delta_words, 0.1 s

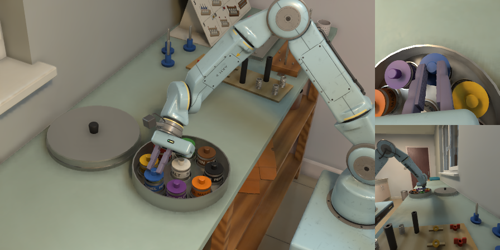R -42 848 972, -37 61 -71, -89 0 46, 15. Camera 920, 3 59 80, 100 -5 0

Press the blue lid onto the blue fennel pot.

R down 9 tipaway 0 close 15
